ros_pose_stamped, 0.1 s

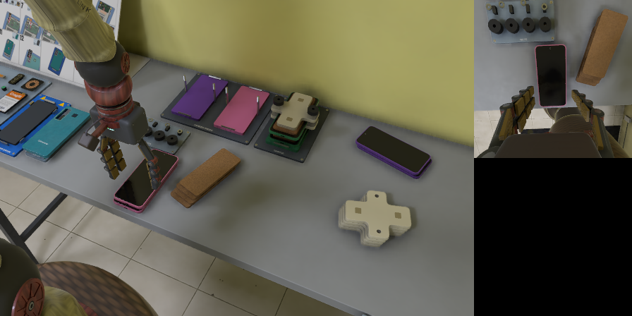R 393 181 57, 0 -1 -100, 14 -99 1, 84. Base. Camera 23 -338 744, 56 39 -73, 56 -83 -2
pose: {position: {x: 0.3929, y: 0.1807, z: 0.0575}, orientation: {x: 0.997, y: 0.072, z: -0.001, w: 0.004}}
gripper: {position: 0.0839}
base: {forward: 0.0000, left: 0.0000, turn_left: 0.000}

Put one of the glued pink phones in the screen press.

pose: {position: {x: 0.3931, y: 0.1808, z: 0.0539}, orientation: {x: 0.997, y: 0.072, z: -0.001, w: 0.004}}
